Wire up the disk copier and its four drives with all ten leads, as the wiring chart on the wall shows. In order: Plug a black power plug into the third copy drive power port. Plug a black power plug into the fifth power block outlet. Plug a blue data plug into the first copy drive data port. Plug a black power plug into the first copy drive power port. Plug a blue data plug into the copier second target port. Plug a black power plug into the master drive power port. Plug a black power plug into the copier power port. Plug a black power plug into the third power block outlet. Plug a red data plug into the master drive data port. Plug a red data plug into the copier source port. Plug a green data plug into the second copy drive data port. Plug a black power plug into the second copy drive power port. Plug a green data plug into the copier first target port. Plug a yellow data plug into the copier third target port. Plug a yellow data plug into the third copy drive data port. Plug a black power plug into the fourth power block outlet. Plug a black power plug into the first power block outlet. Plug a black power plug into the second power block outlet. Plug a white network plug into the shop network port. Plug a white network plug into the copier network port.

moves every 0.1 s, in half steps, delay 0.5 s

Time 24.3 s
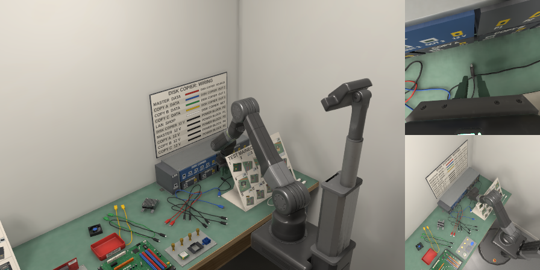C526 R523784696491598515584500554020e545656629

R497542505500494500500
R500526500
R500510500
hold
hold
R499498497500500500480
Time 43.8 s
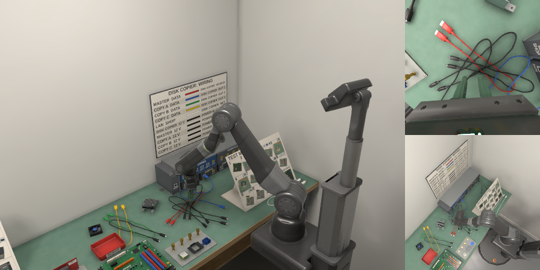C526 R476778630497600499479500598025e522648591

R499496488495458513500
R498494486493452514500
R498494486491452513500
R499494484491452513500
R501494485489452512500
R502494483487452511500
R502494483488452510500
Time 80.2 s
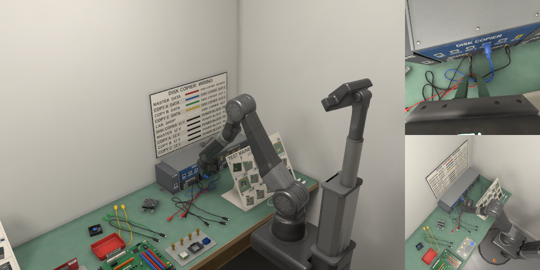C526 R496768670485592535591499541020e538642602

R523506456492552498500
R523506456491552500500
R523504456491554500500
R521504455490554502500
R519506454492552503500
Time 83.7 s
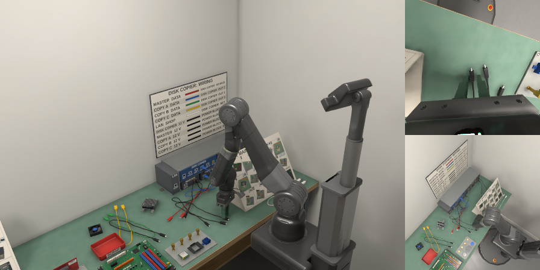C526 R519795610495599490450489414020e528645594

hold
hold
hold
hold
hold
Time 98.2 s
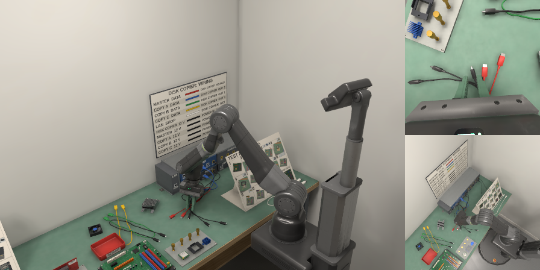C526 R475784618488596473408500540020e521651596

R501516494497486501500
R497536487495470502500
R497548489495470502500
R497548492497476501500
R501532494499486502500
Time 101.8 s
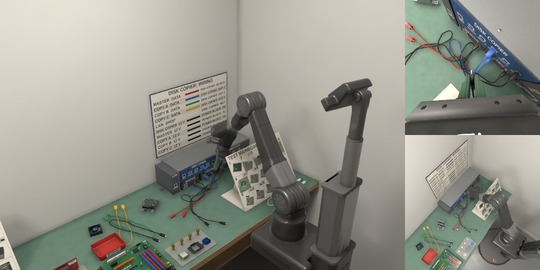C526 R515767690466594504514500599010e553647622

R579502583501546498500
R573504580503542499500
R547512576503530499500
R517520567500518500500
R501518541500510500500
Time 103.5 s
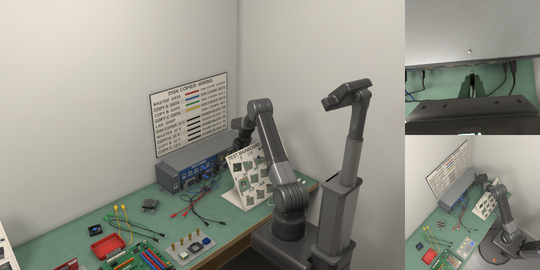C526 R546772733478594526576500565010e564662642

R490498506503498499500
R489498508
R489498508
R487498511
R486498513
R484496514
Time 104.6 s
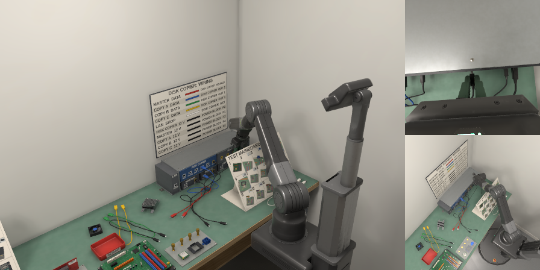C526 R543772736478594526576500565010e562666644

hold
R496496500
R501498494
R502496492
hold
hold
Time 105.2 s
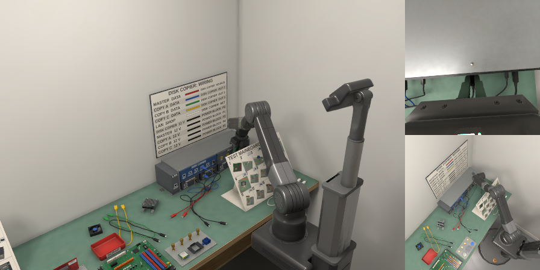C526 R542772737479594525576500565010e561666645

R498496495500500500510
R497496496
hold
hold
hold
hold
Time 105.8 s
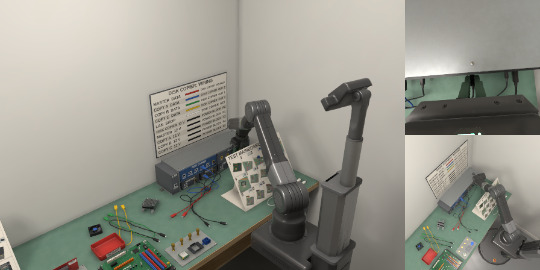C526 R542772737478594527576499565010e561665644

hold
R515476480500500500506
R525456461500498500500
R514464438500488500500
R492490419500476500500
R461504415500466500500
R437506418500460500500
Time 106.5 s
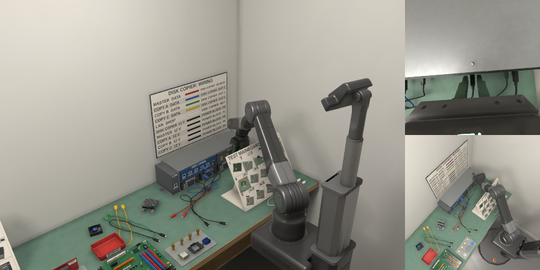C526 R542772737478594527576499565020e562663642

R428508418500456500500
R429508414499456502500
R434506414499458502500
R437506413500458500500
R438506410500456500500
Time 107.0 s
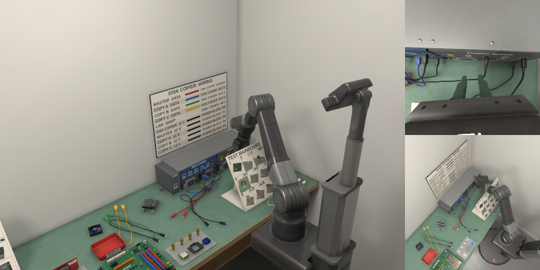C526 R537767716472594521558499581026e562652632

R438506410499456502500
R440506411499458502500
R441508409498458499500
R439508408500458500500
R440508411499458502500
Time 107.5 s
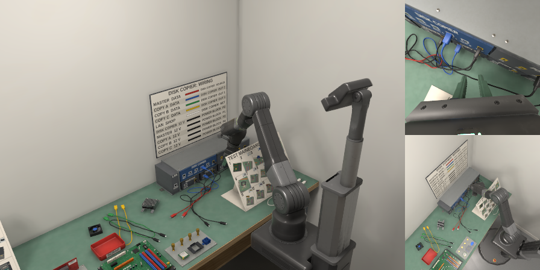C526 R519770693466594508520499598026e554648624

R442506412499458502500
R443506410499458502500
R441506409500458500500
R442508412498456499500
R444508413497456501500
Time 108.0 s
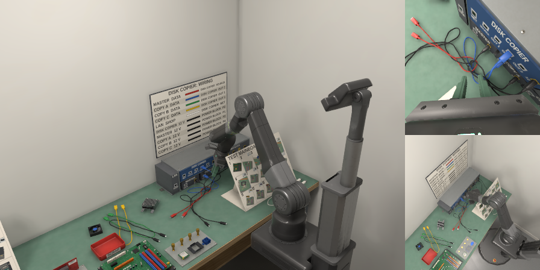C526 R503772671465593495484499599026e545646616

R444508413499458502500
R446512414499458502500
R447522419499456502500
R452534431498458499500
R461540444498462499500
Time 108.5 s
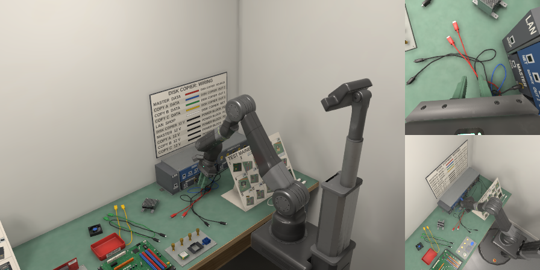C526 R486774647470593481446500584026e535647608

R475528465499476502500
R490512484499490502500
R500502496
R503502499500498500500
hold
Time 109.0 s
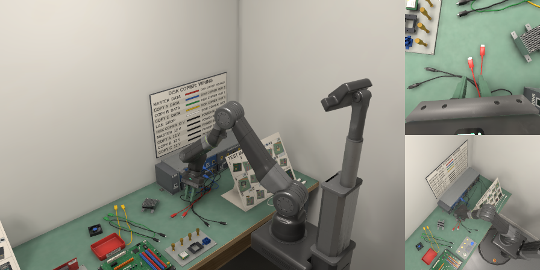C526 R472781626480593470417501556026e521653601

hold
hold
hold
hold
R504498502
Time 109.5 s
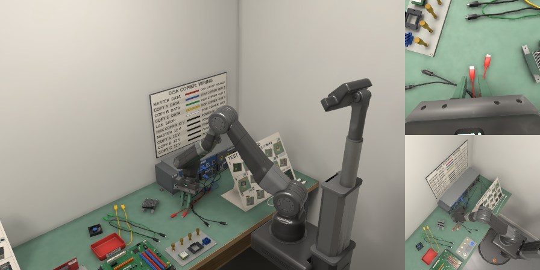C526 R469784622483593468412500548026e519655601

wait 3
R501514494513504493500
R499530488524506488500
R496542487524506488500
R497544489521504490500
R500530496512502495500
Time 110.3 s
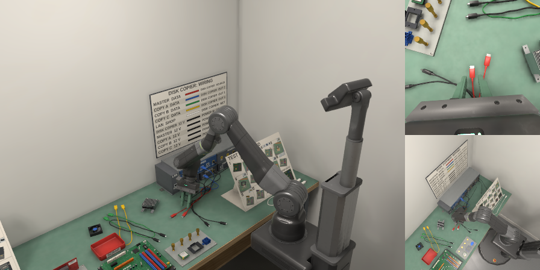C526 R469784623483593468412500548026e519655601

R503512499
hold
hold
R503498499500500500474
hold
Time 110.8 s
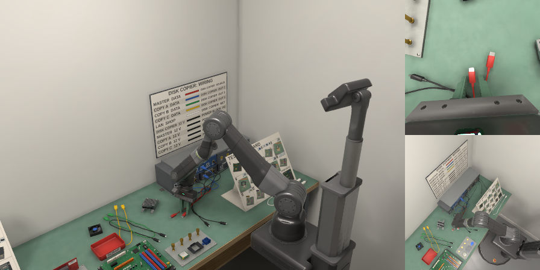C526 R468794620491598485415500552026e512658594

hold
hold
hold
hold
hold
hold
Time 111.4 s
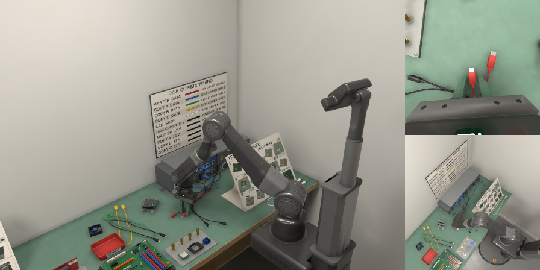C526 R468794620491598485415500552015e512659595

R504472506499512502500
R508448515498524504500
R513446527496534503500
R516456535494544504500
R514466539495550504500
R514474539498550504500
R512486538498550504500
R509494539498550504500
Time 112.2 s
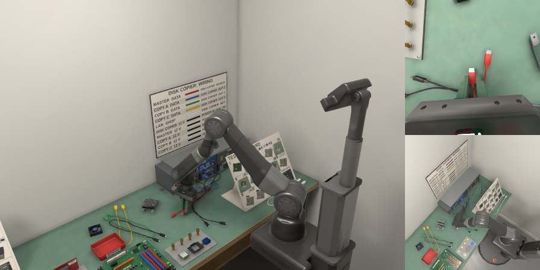C526 R470786624487598486424499565015e517653595

R509498539498550504500
R511500539500550504500
R510500541501552503500
R510500541501552503500
R509502539500550504500
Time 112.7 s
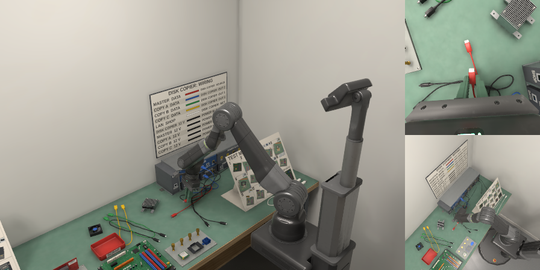C526 R473781633478597490459500591015e524649598

R511502539500550504500
R513500540501550503500
R513500540501550503500
R511502539501550503500
R511504539503550504500
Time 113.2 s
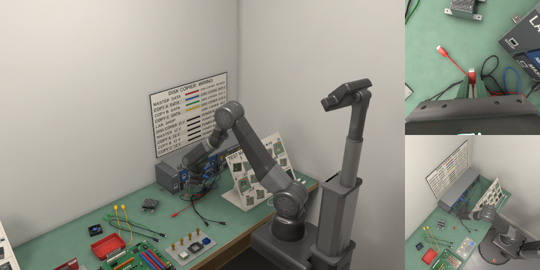C526 R475781646473596503511500599015e526649601

R508510545504550502500
R501518550504548502500
R484528553502536501500
R471530552502520501500
R477520536502508501500
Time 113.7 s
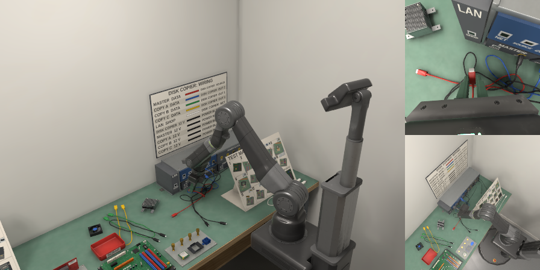C526 R478782656474596515552501586015e526651604

R490506515
R497498505
hold
hold
hold
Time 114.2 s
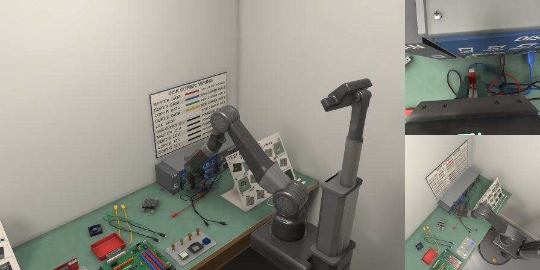C526 R474789670480595524576500565015e520660610

R495496504497500501500
R489496508
R490498511497500501500
R493498510
R493498510
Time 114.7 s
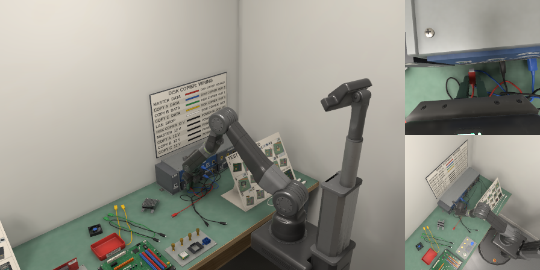C526 R473789671480595524576500565015e520661611

R492500512
R490500511
hold
hold
R492502512508500506500
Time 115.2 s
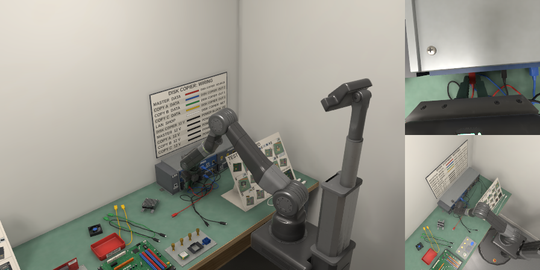C526 R471789673480595522576501565015e519662612

R489502512512500511500
R489502512
R486500513
R486500515
R485500517
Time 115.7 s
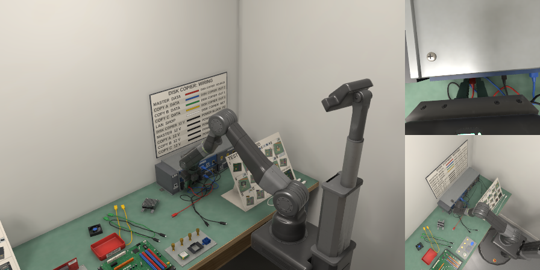C526 R470789675478594524576501565015e519663613

hold
hold
R492500507
R499500502506500505510
R500500500504498505509
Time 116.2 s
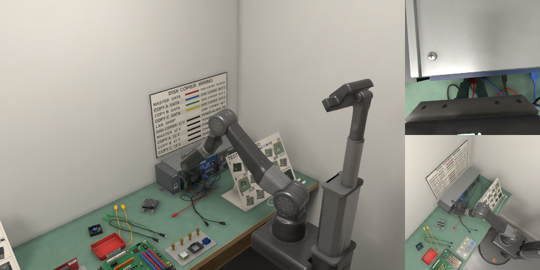C526 R470789675478594525576501564015e518663613

R500500500
hold
hold
R503496499505502503500
R500496500507502504500
R500498500505500503500
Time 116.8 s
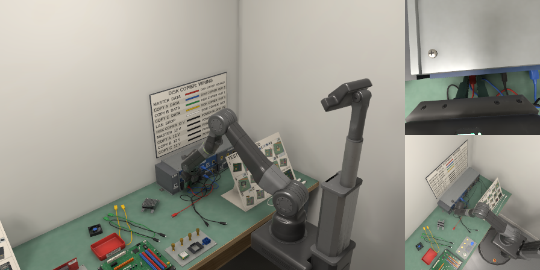C526 R470789675476593526576501565025e519663612

R500498500504500502500
hold
hold
hold
R503498499500500500476
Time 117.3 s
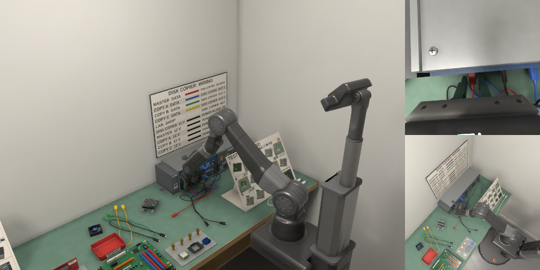C526 R470789675474592530576500564024e519662612

hold
hold
hold
hold
hold
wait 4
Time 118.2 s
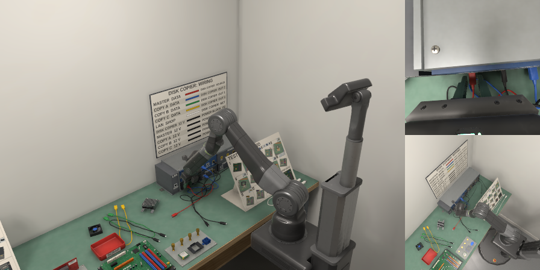C526 R470789675474592531576500564024e519662612

R499498502
R496498503
R494498508
R490500511
R489500512
R488500514
hold
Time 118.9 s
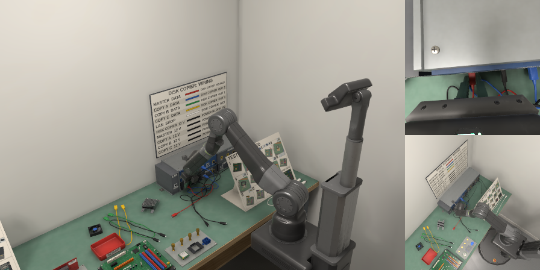C526 R470789675475592530577500564015e519662612

hold
R495500504
R502500496
R505500496
R505500496
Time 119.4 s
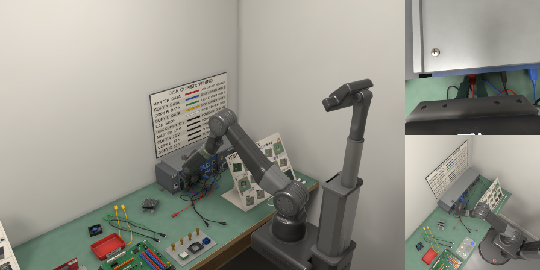C526 R470789675476592529577500564015e518663612

hold
hold
R504498497500500500510
R501498498
hold
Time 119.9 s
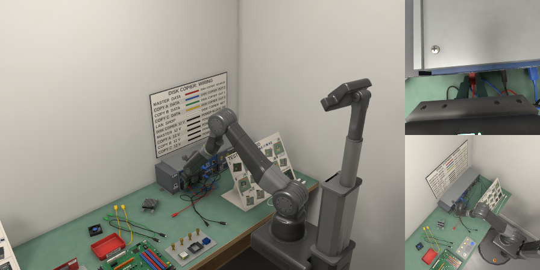C526 R470789675474591531576500564015e519662612

hold
hold
hold
hold
R517472484
R534448464
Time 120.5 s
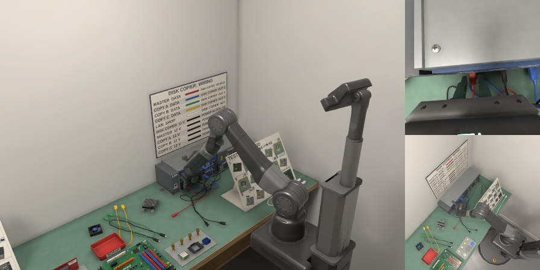C526 R470789675474591531576500564025e519662611

R552444439500498500500
R556458426500494500500
R538470425498478499500
R515480431498460499500
R491490444499450497500
R477498457497448496500
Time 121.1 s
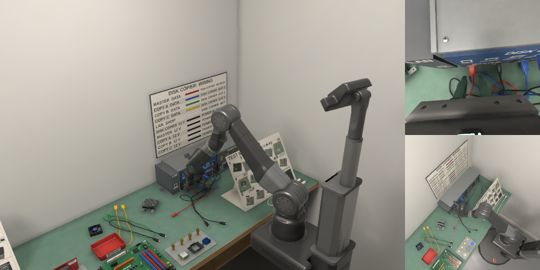C526 R478779665473591531576500565025e525653605

R471500460496446498500
R469498459496446498500
R471498460499446497500
R473498461499446497500
R473498461498446499500
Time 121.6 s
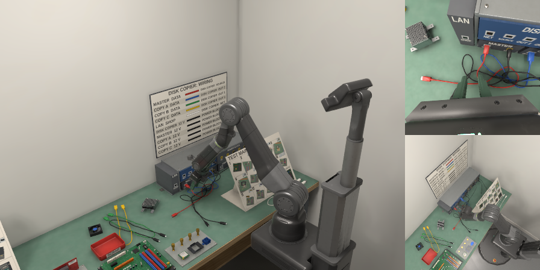C526 R477776650465592517544500590025e530645598

R474500462498446499500
R474500462499448497500
R474498462501448498500
R475502460501448498500
R475510458501448498500
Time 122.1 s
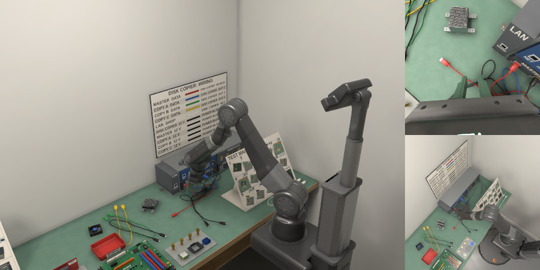C526 R470776640463593500500500600025e529646598

R468526452501452498500
R467538451500460500500
R476530468500474500500
R491512486500490500500
R500502496500498500500
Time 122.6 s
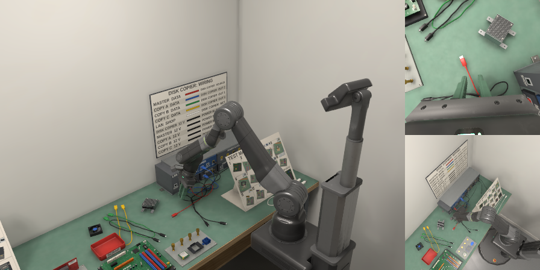C526 R462777629470594483451500587025e523650597

hold
hold
hold
R499522493500496500500
R495544488500494500500
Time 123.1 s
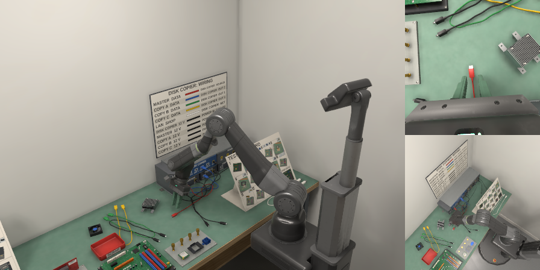C526 R457783622475594477434500575025e516655596

R494550490500496500500
R497542492502498501500
R500526496
R501510498
hold
hold
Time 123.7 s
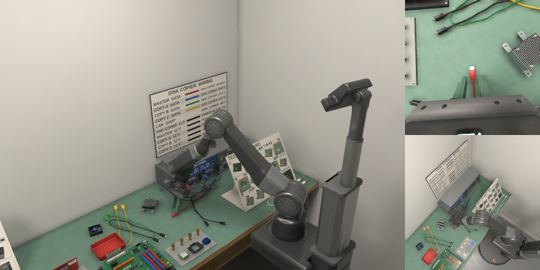C526 R456790621476594477432501574025e512660597

R503498499499498502475
hold
R502498501500500500500
hold
hold
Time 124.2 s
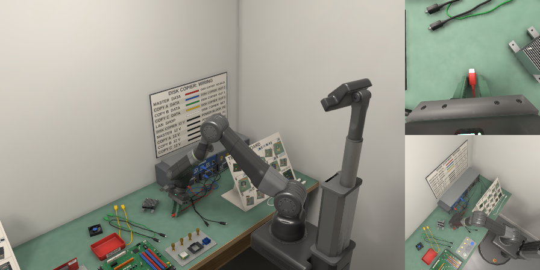C526 R455795620475594477432500573025e510663598

hold
hold
hold
R507466508500510500500
R515434519500524500500
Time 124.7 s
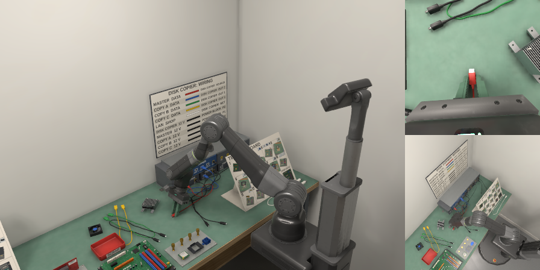C526 R455795620475594477431500573015e510663598

R524424532501538498500
R527434543501548498500
R532452552501552498500
R535470554500554500500
R538482558500554500500
R540486559500554500500
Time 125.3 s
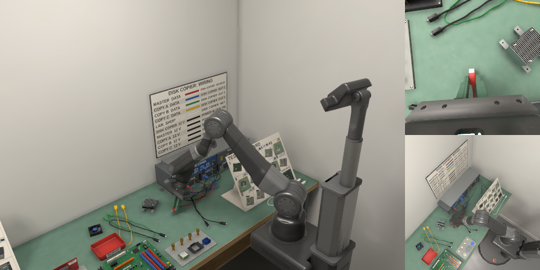C526 R458784624472594481445500583015e517655596

R540488561500554500500
R541488560501554498500
R541488560501554498500
R541488560500554500500
R541488560502554501500
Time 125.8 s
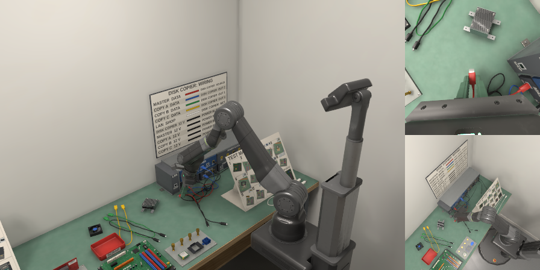C526 R467776639467594497493501600015e526647598

R541488560503554499500
R539490560500554500500
R531494563500552500500
R506500571503540499500
R480504569504526500500
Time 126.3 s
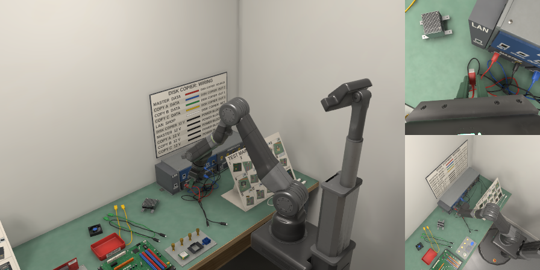C526 R478773656470594513543501590015e532645601

R479502545502514501500
R490498520
R497496505
hold
hold
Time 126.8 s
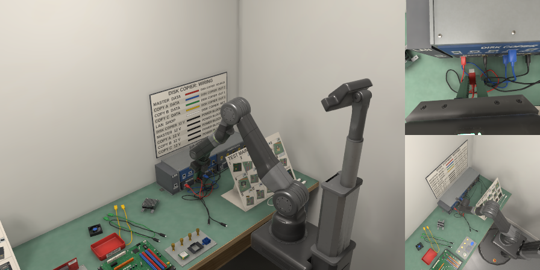C526 R482772674478594525575500566015e531649608

hold
hold
hold
R501500498
hold
